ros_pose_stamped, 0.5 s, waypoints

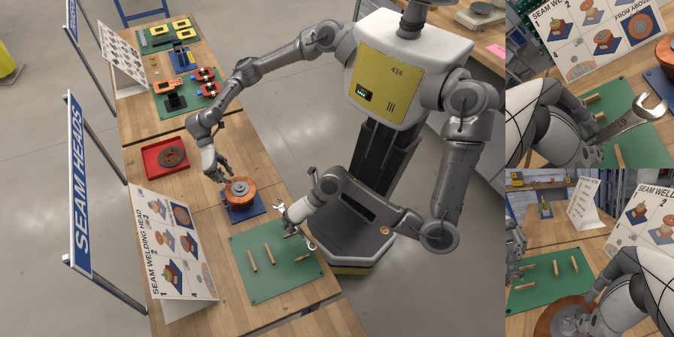R 593 -247 166, -34 48 -81, 82 58 0, 8, tips 16 33 135, 16 67 135, 7 47 80, -11 43 72. L 536 32 123, -1 -10 -99, -98 18 -1, 15, tips 16 -33 134, 25 -64 136, 7 -64 135, -11 -63 132. Base. Camera 927 370 1121, -35 -49 -80, -75 65 -7
right_pose: {position: {x: 0.5932, y: -0.2473, z: 0.1661}, orientation: {x: -0.437, y: -0.845, z: -0.142, w: 0.274}}
right_gripper: {position: 0.0078}
right_thumb: {thumb_x: 0.0157, thumb_y: 0.0333, thumb_z: 0.1346}
right_index: {index_x: 0.0165, index_y: 0.0672, index_z: 0.1354}
right_middle: {middle_x: 0.0066, middle_y: 0.0474, middle_z: 0.0803}
right_ring: {ring_x: -0.0110, ring_y: 0.0431, ring_z: 0.0716}
left_pose: {position: {x: 0.5362, y: 0.0317, z: 0.1229}, orientation: {x: 0.639, y: -0.767, z: 0.037, w: 0.036}}
left_gripper: {position: 0.0148}
left_thumb: {thumb_x: 0.0157, thumb_y: -0.0329, thumb_z: 0.1341}
left_index: {index_x: 0.0246, index_y: -0.0638, index_z: 0.1355}
left_middle: {middle_x: 0.0068, middle_y: -0.0640, middle_z: 0.1347}
left_ring: {ring_x: -0.0114, ring_y: -0.0634, ring_z: 0.1317}
base: {forward: 0.0000, left: 0.0000, turn_left: 0.000}

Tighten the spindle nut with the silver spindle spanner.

right_pose: {position: {x: 0.5932, y: -0.2481, z: 0.1660}, orientation: {x: -0.437, y: -0.844, z: -0.142, w: 0.274}}
right_gripper: {position: 0.0073}
right_thumb: {thumb_x: 0.0159, thumb_y: 0.0335, thumb_z: 0.1347}
right_index: {index_x: 0.0169, index_y: 0.0677, index_z: 0.1359}
right_middle: {middle_x: 0.0062, middle_y: 0.0465, middle_z: 0.0803}
right_ring: {ring_x: -0.0110, ring_y: 0.0431, ring_z: 0.0717}
left_pose: {position: {x: 0.5195, y: -0.0717, z: 0.1480}, orientation: {x: 0.774, y: -0.632, z: 0.044, w: 0.019}}
left_gripper: {position: 0.0000}
left_thumb: {thumb_x: 0.0174, thumb_y: -0.0525, thumb_z: 0.1275}
left_index: {index_x: 0.0230, index_y: -0.0521, index_z: 0.1314}
left_middle: {middle_x: 0.0064, middle_y: -0.0601, middle_z: 0.1334}
left_ring: {ring_x: -0.0113, ring_y: -0.0604, ring_z: 0.1307}
base: {forward: -0.0001, left: 0.0001, turn_left: 0.001}
